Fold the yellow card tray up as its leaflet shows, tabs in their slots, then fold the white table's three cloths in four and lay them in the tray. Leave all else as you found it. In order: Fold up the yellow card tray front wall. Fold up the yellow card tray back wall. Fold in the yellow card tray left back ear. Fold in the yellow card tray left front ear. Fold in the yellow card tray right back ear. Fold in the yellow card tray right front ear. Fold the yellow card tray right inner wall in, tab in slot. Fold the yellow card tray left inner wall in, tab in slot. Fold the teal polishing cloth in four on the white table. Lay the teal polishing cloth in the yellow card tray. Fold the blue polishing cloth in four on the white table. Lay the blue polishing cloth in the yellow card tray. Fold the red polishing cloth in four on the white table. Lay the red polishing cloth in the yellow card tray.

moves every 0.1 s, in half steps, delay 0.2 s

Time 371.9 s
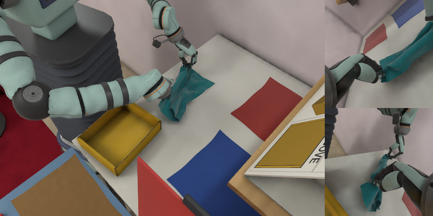C555 R502678386500600501547499588000t515540602i519547605m506544604e426618336 L522680427500600499407501536000t517460602i518450606m506461602e484650508

R501454511500508500500 L506466506
R501454511500508500500 L505466504500502500500
R500456512500508500500 L503466505
R496458514500508500500 L504466507500502500500
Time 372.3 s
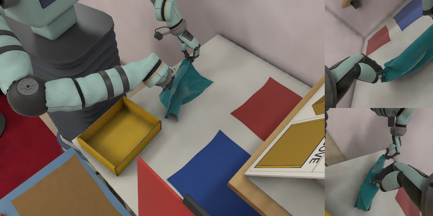C555 R503668389500600500553500585000t515540602i519547605m506544604e427611334 L524673428500600499407501538000t517460602i518450606m506461602e486648508

R496458514500506500500 L500464509
R495458512500506500500 L497464511e517484506
R495458512501506502500 L497464511
R496460514501508502500 L498464513
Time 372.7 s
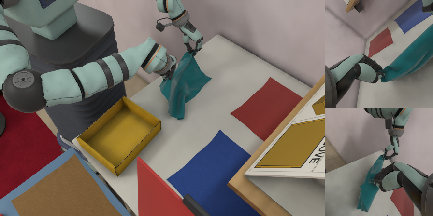C555 R503659392500600500558500582000t515540602i519547605m506544604e428605333 L526666430500600499408501539000t517460602i518450606m506461602e488646508

R496460514500508500500 L498464513
R497464511502506499500 L496468509503500501500
R496478505 L496480505
hold
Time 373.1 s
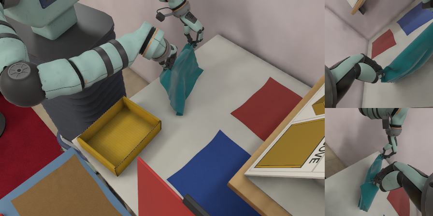C555 R503650395499600500562501578000t515540602i519547605m506544604e430599332 L526659433500600499408501539000t517460602i518450606m506461602e490644510

hold
hold
hold
R491484505499502498500 L497484504
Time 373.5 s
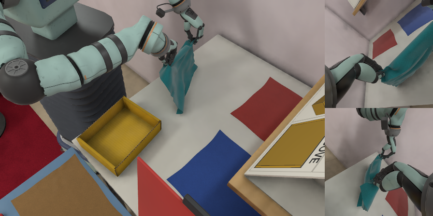C555 R503648395500600500563500578000t515540602i519547605m506544604e430598332 L526656434500600500408500539000t517460602i518450606m506461602e491643509

R490470510499504498500 L496470509
R490464510500506500500 L492464511
R488464511 L490466510
R488464511500504500500 L489470509
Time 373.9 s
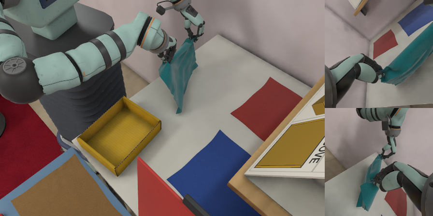C555 R502645396500600500564500577000t515540602i519547605m506544604e430596331 L526654435500600500408500539000t517460602i518450606m506461602e492643509

R490464510500506500500 L489470509
R489466509 L489468509
R489468509500504500500 L489468509
R491478505 L489468509500500500500
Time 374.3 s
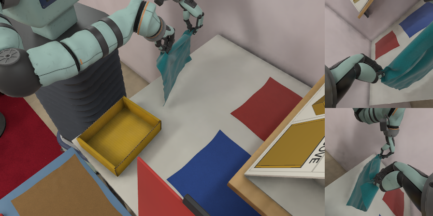C555 R501637399500600500567500574000t515540602i519547605m506544604e430590331 L525647437500600500408500539000t517460602i518450606m506461602e494641509

L489470509
L491480505
hold
hold
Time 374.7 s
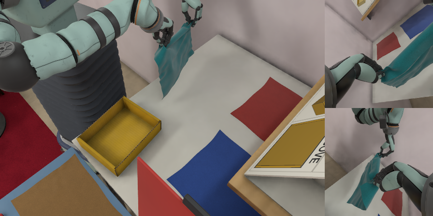C555 R500633400500600500568500573000t515540602i519547605m506544604e430587331 L523641439500600500408500539000t517460602i518450606m506461602e496637510

hold
hold
hold
L493496499
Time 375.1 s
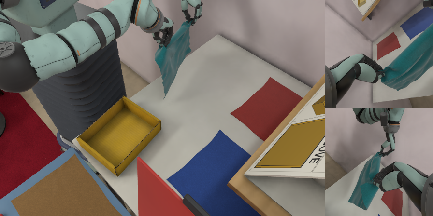C555 R500633400500600500568500573000t515540602i519547605m506544604e430587331 L523640439500600500408500539000t517460602i518450606m506461602e497637510

hold
hold
hold
hold
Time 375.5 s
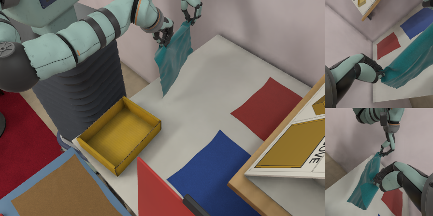C555 R500633400500600500568500573000t515540602i519547605m506544604e430587331 L523640439500600500408500539000t517460602i518450606m506461602e497637510

hold
R488500507 L491506500
R480502513 L486516503500502500500
R478500514 L484520504500504500500
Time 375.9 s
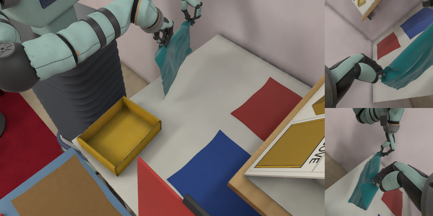C555 R500633400500600500568500573000t515540602i519547605m506544604e430587331 L523640439500600500408500539000t517460602i518450606m506461602e497637510

R476500515 L486520503500504500500
R476502515 L486520503500504500500
R478502514 L486522503500504500500
R478500514 L488522502500504500500
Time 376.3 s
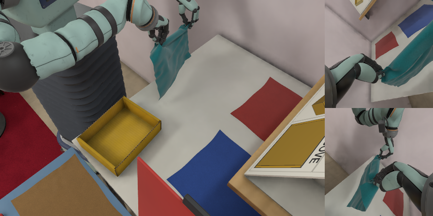C555 R496633404500600500568500573000t515540602i519547605m506544604e430587331 L521645440500600500409500541000t517460602i518450606m506461602e493640513

R478500514 L488522502502504499500
R478502514 L486522503
R478502514 L486518503500502500500
R486500508 L489510501
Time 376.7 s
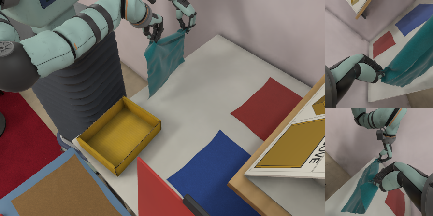C555 R492634407500600500568500573000t515540602i519547605m506544604e430587331 L519651441500600500410500544000t517460602i518451606m506461602e489643516

L496502500500502500500
hold
hold
hold
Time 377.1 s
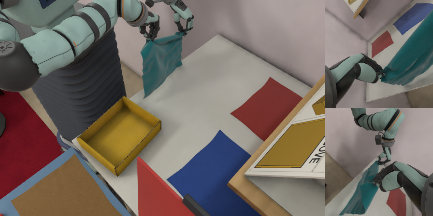C555 R489634409500600500568500573000t515540602i519547605m506544604e430587331 L517654442500600500411500546000t517460602i518451606m506461602e487644517

hold
hold
R506512494 L501510497
R516524487 L506522494500502500500
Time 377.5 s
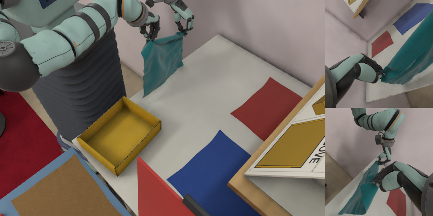C555 R490634409500600500568500573000t515540602i519547605m506544604e430587331 L518654442500600500411500546000t517460602i518451606m506461602e487644518

R521528484 L507526492
R521528484 L508524493
R519522485 L511518491
R519514485 L514514488
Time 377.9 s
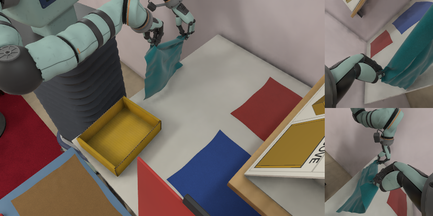C555 R493639407500600500568500573000t515540602i519547605m506544604e431590331 L519658441500600500411500546000t517460602i518450606m506461602e486645518

R519510485 L516510487
R517510486 L516510487
R519512485 L517510486
R519512485 L518512488
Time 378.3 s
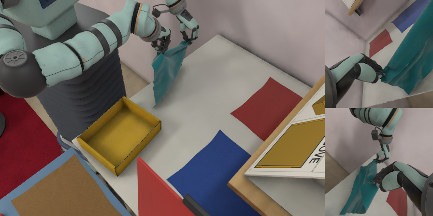C555 R498643404500600500568500573000t515540602i519547605m506544604e431594332 L523662439500600500411500546000t517460602i518450606m506461602e486645517

R519516485 L518516488
R519522485 L517520486500502500500
R521524484 L519522485
R521524484500498500500 L519522485
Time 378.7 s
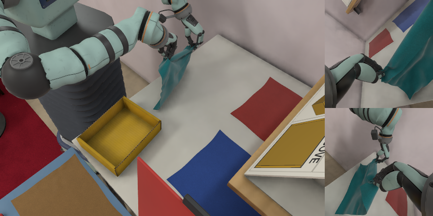C555 R504647401500600500568500573000t515540602i519547605m506544604e432596334 L528666436500600500411500546000t517460602i518450606m506461602e487645515

R519524485 L519522485
R521524484 L519522485499502498500
R521524484499500498500 L520522487
R519524485 L520524487
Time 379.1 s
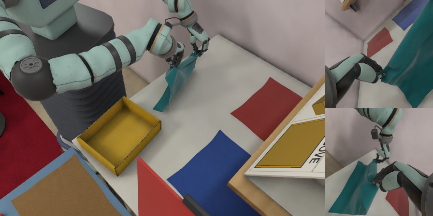C555 R509653397499600500567500574000t515540602i519547605m506544604e434601336 L533671433499600500412499547000t517460602i518450606m506461602e488645512

R519524485 L519522485
R521524484500498500500 L519522485
R519524485 L520522487
R519524485 L520522487
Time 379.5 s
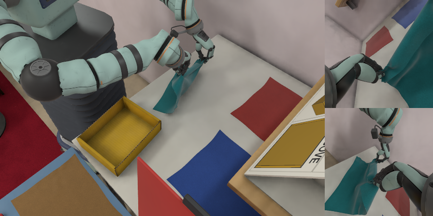C555 R515659394499600500567500574000t515540602i519547605m506544604e436605339 L538677430500600500412500548000t517460602i518451606m506461602e489645509

R519524485499500498500 L519522485
R517522486 L517520486
R509512491 L510512492
R501502497
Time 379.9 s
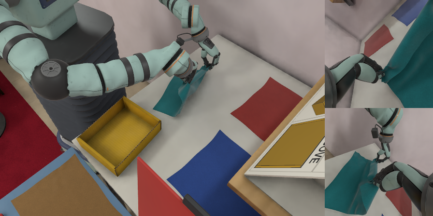C555 R520665391499600500566501575000t515540602i519547605m506544604e438609343 L543683426500600500412500548000t517460602i518451606m506461602e490645505

L496496500500502500500
L496496500
hold
hold
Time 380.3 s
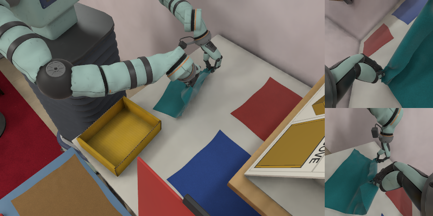C555 R522667390499600500566500575000t515540602i519547605m506544604e439610345 L545685426500600500412500548000t517460602i518451606m506461602e491645504

hold
hold
L497498499
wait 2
R484502504500496500500 L493498504502498499500
R472510511500492500500 L489498509502496499500
R467512514500490500500 L486496508499496498500
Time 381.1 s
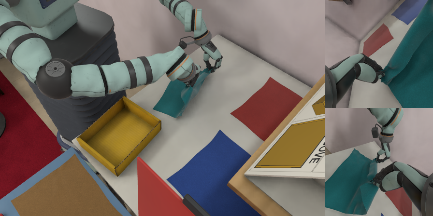C555 R522667390499600500566500575000t515540602i519547605m506544604e439610345 L545685425500600500413500549000t517460602i518451606m506461602e491644504

R467512514500490500500 L487496509499496498500
R468512513502492499500 L487498509500494500500
R470514512502492499500e500508504 L487498509
R469518510500492500500 L484500509500496500500
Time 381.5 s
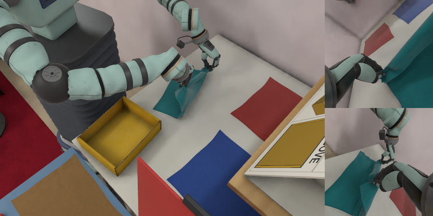C555 R516669392500600500560501580000t515540602i519547605m506544604e437612343 L543685427500600500411501546000t517460602i518451606m506461602e489646506

R472520511500492500500 L484502509
R472522511500492500500 L482504510500498500500
R472522511500492500500 L483502511500496500500
R471520509500492500500 L483502511
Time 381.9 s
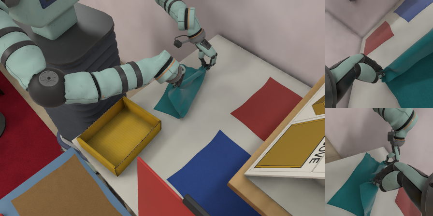C555 R511674395500600500556500583000t515540602i519547605m506544604e434614341 L541685429500600499410501543000t517460602i518451606m506461602e487647507

R473520508500492500500 L482504510502498499500
R477522508500494500500 L484506509
R482522505500496500500 L487506505
R484522504500496500500 L489506504
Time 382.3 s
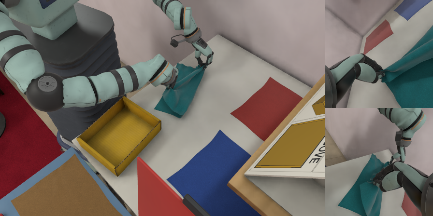C555 R505679398500600500550500586000t515540602i519547605m506544604e432618341 L537686432501600499409501541000t517460602i518451606m506461602e485649510

R484520504500496500500 L487506505
R484520504500494500500 L487506505
R484518504 L489506504
R489510504500498500500 L492504502
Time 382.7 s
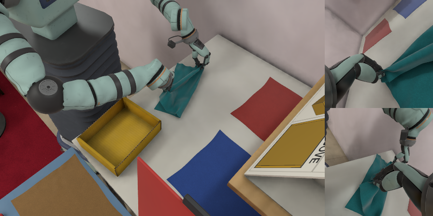C555 R502684399500600500548500588000t515540602i519547605m506544604e430621342 L535688433501600500409501541000t517460602i518451606m506461602e483650511

R494502501
hold
hold
R497498499491500505500 L495496503503498510500
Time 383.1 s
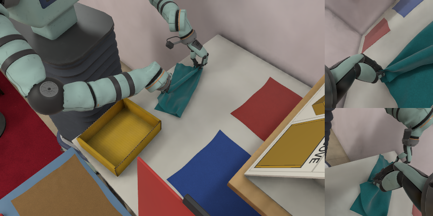C555 R501687400500600500546500589000t515540602i519547605m506544604e430623343 L534690434501600500409501541000t517460602i518451606m506461602e482650512

R497500499484500509500 L493496504507498517500
R500500500480500509500 L493496504508498518500
R500500500480500509500 L492496502509498520500
R497500499481500511500 L490496503509498520500
